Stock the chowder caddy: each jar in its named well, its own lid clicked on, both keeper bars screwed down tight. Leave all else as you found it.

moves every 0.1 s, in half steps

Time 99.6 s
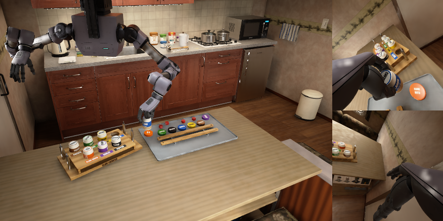C529 R305623568500600500490500400096t515488623i526605624m505606625r484606622l460602603e253606643 L473676541500600500584500555042t515481624i523425625m505424625r488457555l472460551e509635631

L487482498
L470466497500502500500
L442458492500514500500
L417462489500528500500
L400466486500536500500
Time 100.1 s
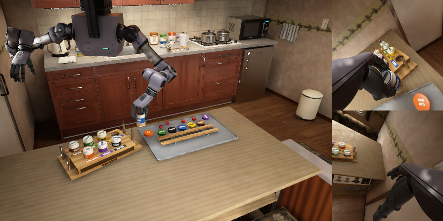C529 R306623568500600500490500400096t515488623i526605624m505606625r484606622l460602603e253606643 L465669540500600500587500549042t515481624i523425625m505424625r488457555l472460551e501641625

L400472486500538500500
L398476487500540500500
L398482487502540501500
L406496489502534501500
L415512489500528500500
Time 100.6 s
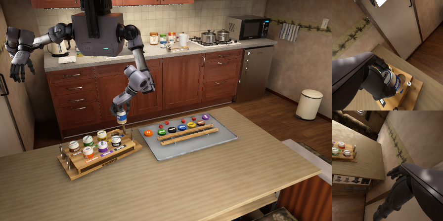C529 R305623568500600500490500400096t515488623i526605624m505606625r484606622l460602603e253606643 L439663537499600500598501517042t515481624i523425625m505424625r488457555l472460551e466654607

L437542492
L456564495501506498500
L478572499
L494560499
L502542501
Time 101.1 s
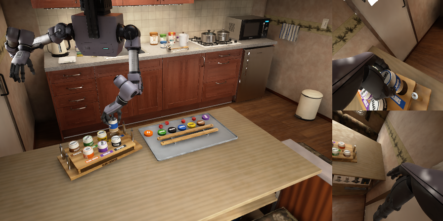C529 R305623568500600500490500400096t515488623i526605624m505606625r484606622l460602603e253606643 L427678535500600501600500508042t515481624i523425625m505424625r488457555l472460551e450657608

L502524501
hold
hold
L500500500
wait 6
L502498501
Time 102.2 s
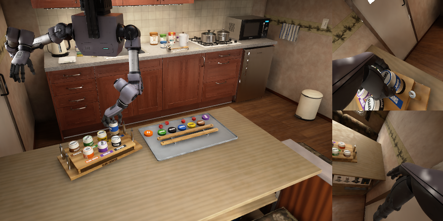C529 R305623568500600500490500400096t515488623i526605624m505606625r484606622l460602603e253606643 L427681536500600500600500508042t515481624i523425625m505424625r488457555l472460551e450657610

hold
hold
hold
L502502501
L503506504
L503510504
